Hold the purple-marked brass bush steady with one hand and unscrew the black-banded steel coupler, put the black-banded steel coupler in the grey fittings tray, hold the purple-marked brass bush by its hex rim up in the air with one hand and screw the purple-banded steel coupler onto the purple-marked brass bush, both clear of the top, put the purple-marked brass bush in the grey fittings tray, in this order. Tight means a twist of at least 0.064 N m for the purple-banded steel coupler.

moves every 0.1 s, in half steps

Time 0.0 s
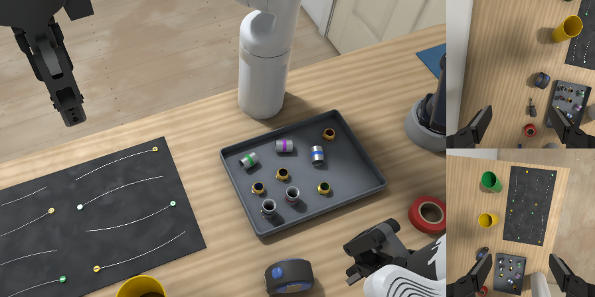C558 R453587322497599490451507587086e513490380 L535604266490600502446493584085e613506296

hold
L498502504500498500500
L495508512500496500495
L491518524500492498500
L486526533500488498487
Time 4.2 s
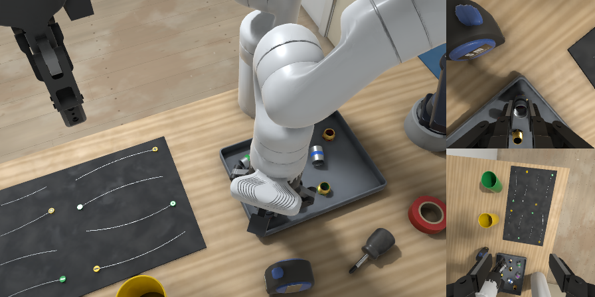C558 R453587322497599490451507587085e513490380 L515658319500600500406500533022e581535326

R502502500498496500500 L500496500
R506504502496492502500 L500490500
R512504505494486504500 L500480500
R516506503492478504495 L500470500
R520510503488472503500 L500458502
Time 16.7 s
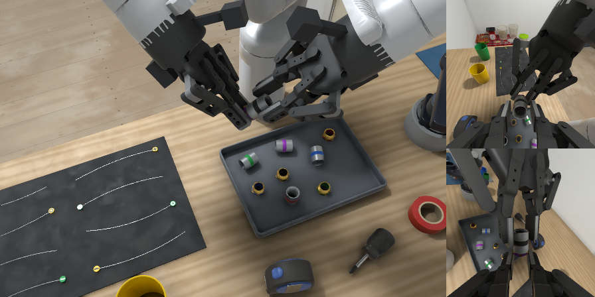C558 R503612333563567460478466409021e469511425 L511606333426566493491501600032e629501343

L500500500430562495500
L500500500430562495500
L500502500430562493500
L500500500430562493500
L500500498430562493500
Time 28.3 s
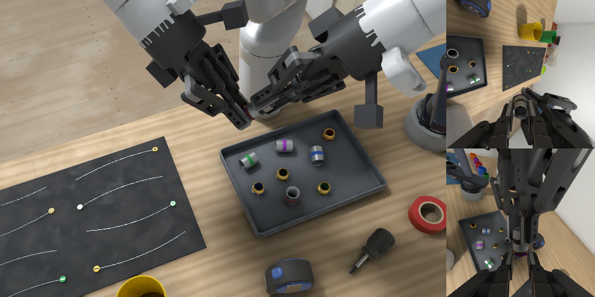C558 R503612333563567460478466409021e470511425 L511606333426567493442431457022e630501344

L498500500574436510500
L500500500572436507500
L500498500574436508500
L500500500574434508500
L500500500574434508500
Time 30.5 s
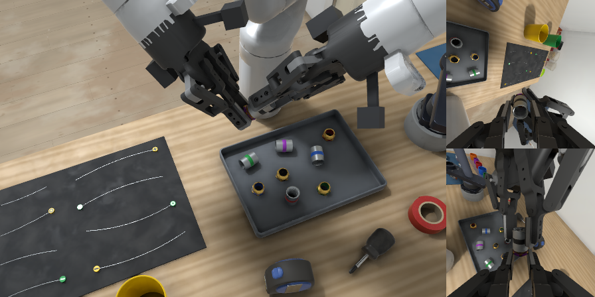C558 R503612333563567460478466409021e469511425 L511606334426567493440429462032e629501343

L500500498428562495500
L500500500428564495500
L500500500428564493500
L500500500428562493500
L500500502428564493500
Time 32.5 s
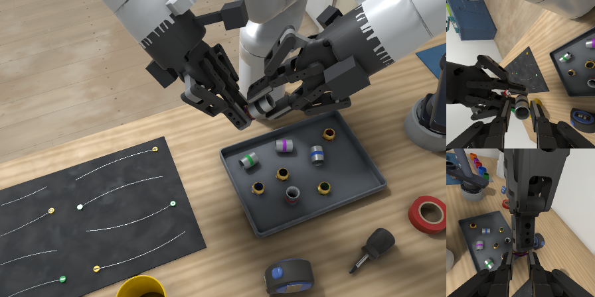C558 R503612333563567460478466409021e469511425 L511606333425566493565571473032e630501344

L502502500428564491500
L500498498434558493500
L500500502460536496500
L500500498
hold
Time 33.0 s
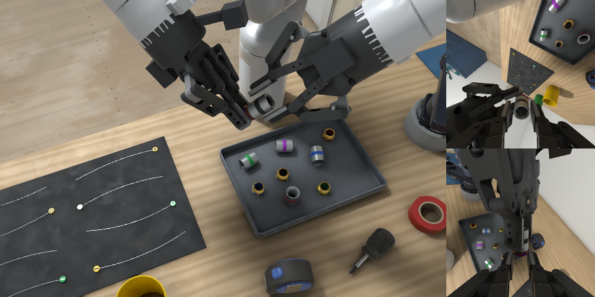C558 R503612333563567460478466409021e469511425 L511606333425566493550548428032e629501343

L500502498500498500468
L500500500500500500500
hold
hold
L500500500506496500500
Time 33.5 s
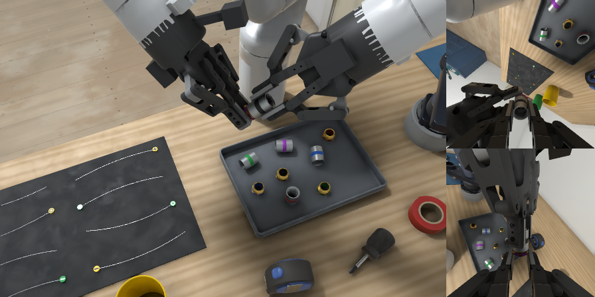C558 R503612333563567460478466409021e469511425 L511607333426566493550548428022e629501343

L500500500534472504500
L500500500562446507500
L500498502572436507500
L500498500574434508500
L500498500574434508500
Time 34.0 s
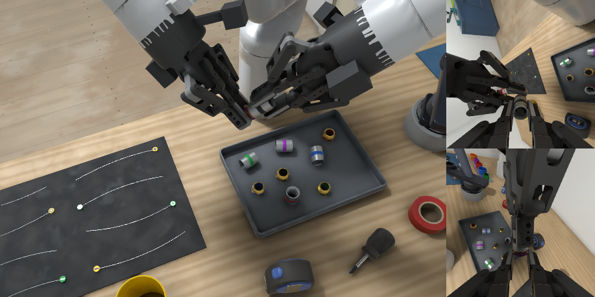C558 R503612333563566460479466409021e469511425 L511607333426566493567575502022e629501343

L500498500574436508500
L500498500574436508500
L500498500572436507500
L500498500572434507500
L498498500574434510500
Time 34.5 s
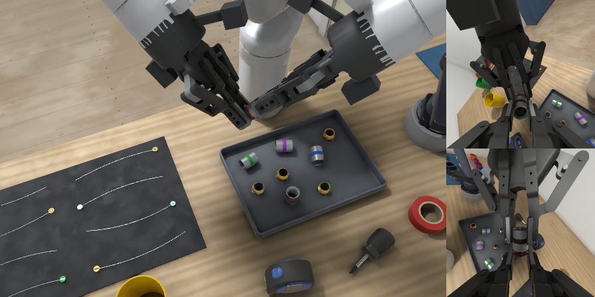C558 R503612333563566460478466409021e469512425 L511607333426567493538550578022e629501342

L498498500574434510500
L500498500572434507500
L500498500572436507500
L500498500572436507500
L500498500574434508500
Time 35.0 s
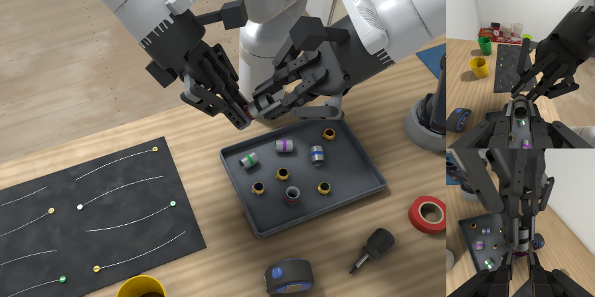C558 R503612333563566460478466409021e469511425 L511607333426566493470476592022e629501343

L500498500574434508500
L500498500572434507500
L500498500572434507500
L500500498574434508500
L500500498574436508500
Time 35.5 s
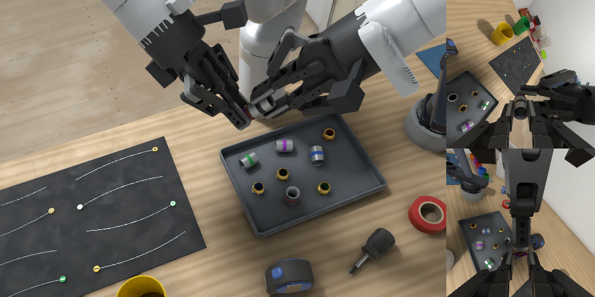C558 R503612333563566460478466409021e469511425 L511606334425566493435430530022e629501343

L500498498572436507500
L500498500574434508500
L500498500574434508500
L500500498574436508500
L500500498572436507500
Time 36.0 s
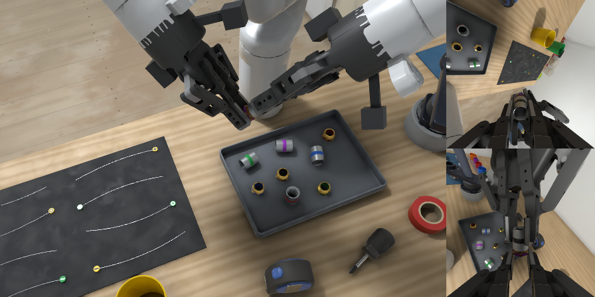C558 R503612333563567460478466409021e469511425 L511606333425566493456443431022e629501342

L500500500572436505500
L500500500574434508500
L500500500570440507510
L500500500542464504500e500498496
L500500500514488501500e502502508
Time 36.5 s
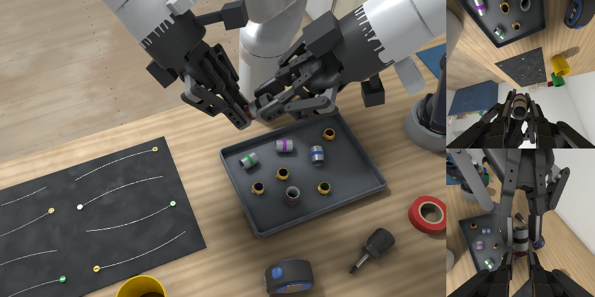C558 R503612333563567460478466409021e469511425 L511606333425566493501490400032e629501343

hold
hold
hold
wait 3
L500500500470528497500
L500500500438554493500
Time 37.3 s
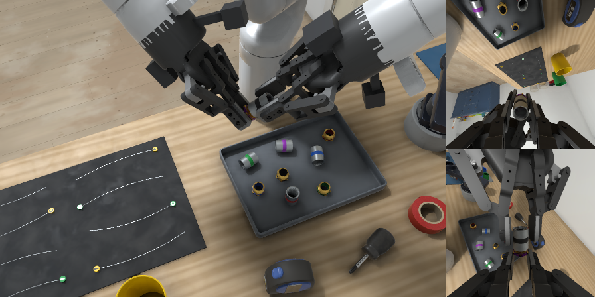C558 R503612333563567460478466409021e469511425 L511606334426566493492481402032e629501343

L500498500428562495500
L500500502428564493500
L500498496428564493500
L500502502428564493500
L498500498430562495500
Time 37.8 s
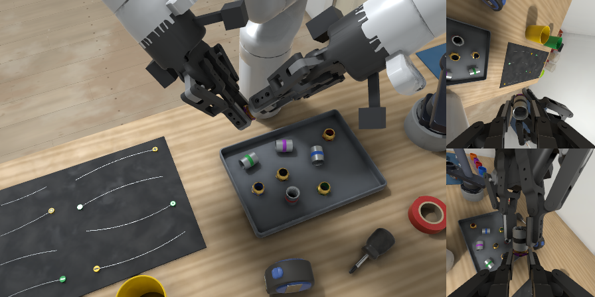C558 R503612333563567460478466409021e469511425 L511606333426567493445433450032e630501343

L500500500430562493500
L500500500428562493500
L500502502428562495500
L500500500430562495500
L500500500430562493500
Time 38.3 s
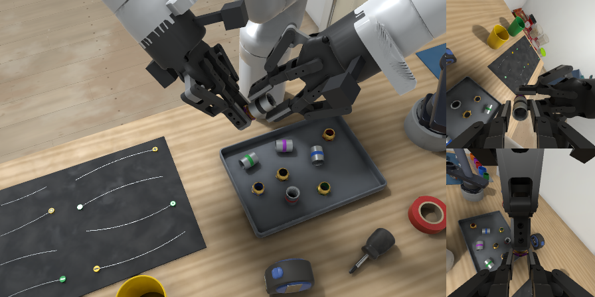C558 R503612333563567460478466409021e469511425 L511606333425566493439437548032e629501343

L500500500430562493500
L500502500430564493500
L500500498428564493500
L500498500428562493500
L500500504430562493500
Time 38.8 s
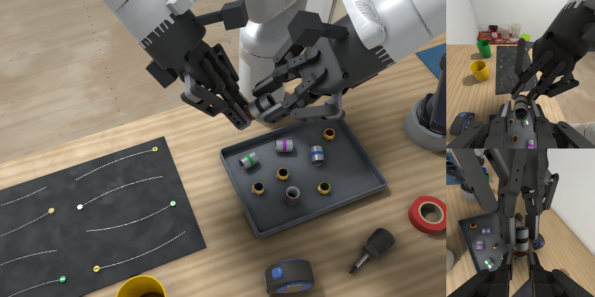C558 R503612333563567460478466409021e469511425 L511606334426566493487496599032e629501343

L500500500430562495500
L500500498430562495500
L500502500430562493500
L500502500430562493500
L500500500430564493500
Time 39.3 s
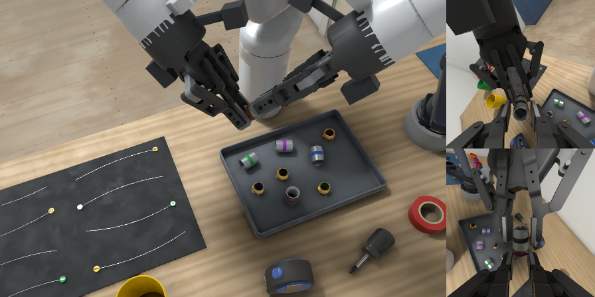C558 R503612333563567460478466409021e469511425 L511607333425566493544558569032e629501344

L500500500428564493500
L500498498428562493500
L500500502430562493500
L498500500430562493500
L500500500430562493500
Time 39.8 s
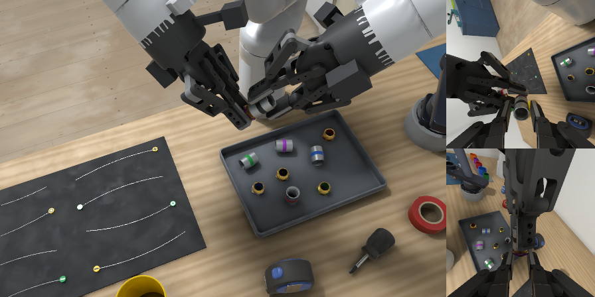C558 R503612333563567460478466409021e469511425 L511606333425566493566573482032e629501344

L500500500430562493500
L500500500428562493500
L500500500434558493500
L500502500460536496500
hold
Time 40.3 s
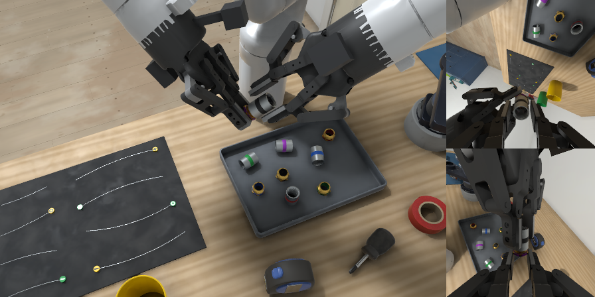C558 R503612333563567460478466409021e469511425 L511606333425566493541538417032e629501344

hold
L500498500502498500468
hold
L500498500500500500500
hold
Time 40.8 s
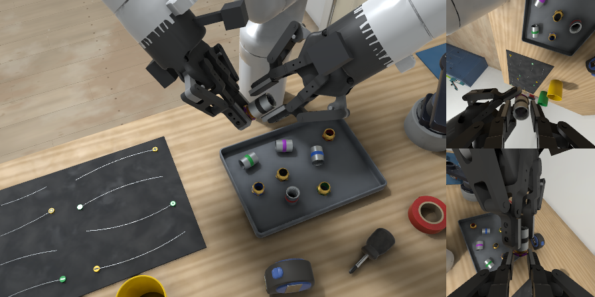C558 R503612333563567460478466409021e469511425 L511606333425566493541538417032e629501344

hold
hold
hold
hold
L500500500506496500500
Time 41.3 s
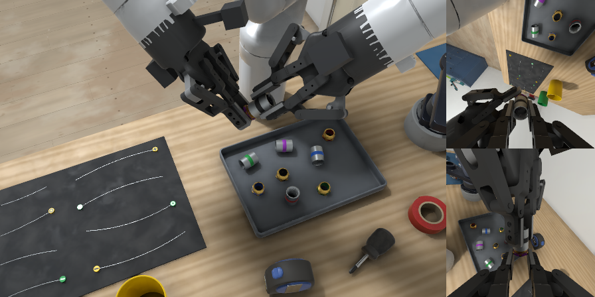C558 R503612333563567460478466409021e469511425 L511606333425566493541537417022e629501343

L500500500532472504500
L500500500560446507500
L500500500572436507500
L498500500574434508500
L498500500576434508500
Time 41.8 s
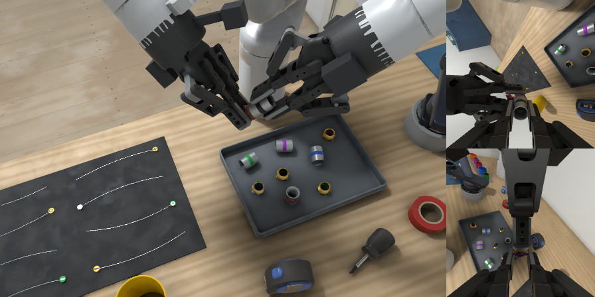C558 R503612333563567460479466409021e469511425 L511606333425566492564568465022e629501343

L500500500574436508500
L500500502574436508500
L500500502574436508500
L498500502574436508500
L498500500574436508500
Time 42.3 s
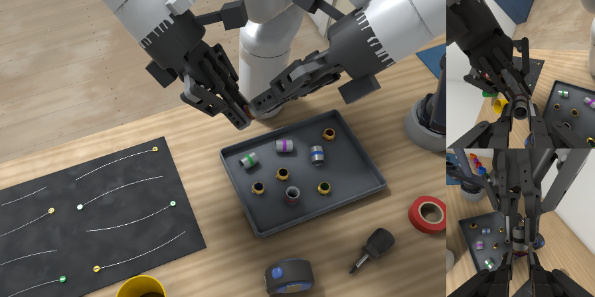C558 R503612333563567460478466409021e469511425 L511607333426567493547559565022e629501343

L498498500574434510500
L500498500574434508500
L498498500572436507500
L498500500572436507500
L498500500574434510500
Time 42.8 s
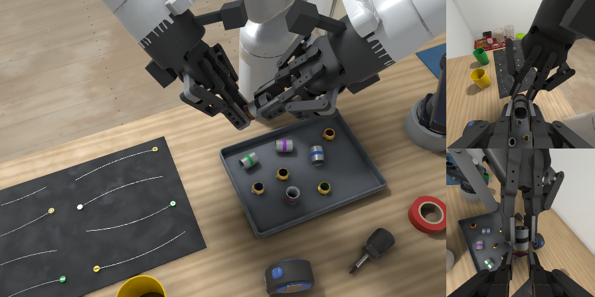C558 R503612333563567460478466409021e469511425 L511607333426567493487496599022e629501343

L500498500574434510500
L500498500574436508500
L498498500574436508500
L498500500574436508500
L500500500572434507500
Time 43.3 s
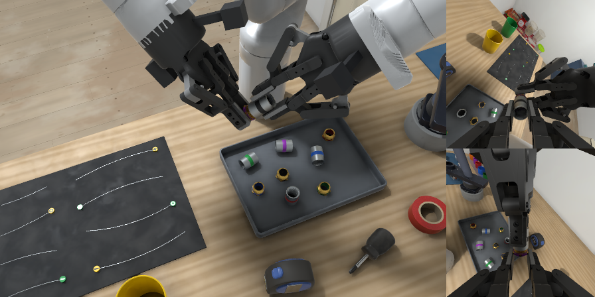C558 R503612333563567460478466409021e470511425 L511606334425566493439436546022e629501343

L500498498572434507500
L498500498574436508500
L498500498574436508500
L500500500574434508500
L500500500574434508500
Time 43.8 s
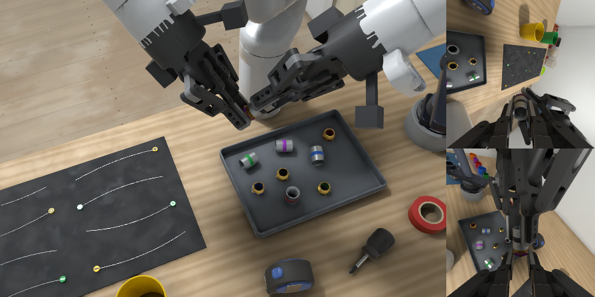C558 R503612333563567460478466409021e469511425 L511606334425566493444432453022e630501343

L500500498572436507500
L500500498572436507500
L500500500568440507510
L500500500542462504500e500500504
L500500500514488501500e502502510
